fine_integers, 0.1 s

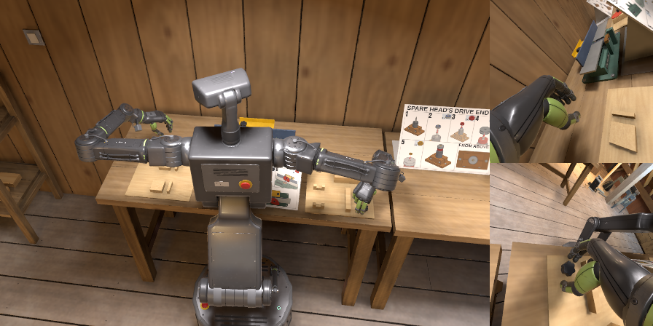R 99 -535 28, 4 -2 -100, -79 61 -5, 50, tips 15 14 124, 24 79 125, 6 79 125, -10 40 66, -21 39 60. L 401 350 169, 13 -23 -97, -48 84 -26, 24, tips 15 -27 124, 21 -66 126, 5 -66 125, -13 -67 121, -27 -68 110. Base. Camera -1079 -141 1501, 69 6 -72, 5 -100 -3
9897,-53548,2754,-13813,27923,-598,5003,1487,1416,12436,2352,7913,12518,633,7924,12528,-987,3992,6572,-2140,3919,5968,40080,35035,16862,-7846,29476,-3895,2394,1522,-2706,12382,2088,-6615,12568,450,-6584,12483,-1272,-6674,12130,-2728,-6840,10952,0,0,0

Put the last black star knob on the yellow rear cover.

9874,-53542,2791,-13805,27919,-613,4440,1487,1916,12436,2352,7413,12518,633,7425,12528,-990,3984,6564,-2077,3928,5924,40063,35037,16871,-7846,29479,-3902,2433,1520,-2716,12382,2090,-6611,12569,449,-6591,12480,-1281,-6635,12124,-2736,-6855,10953,-2,1,0
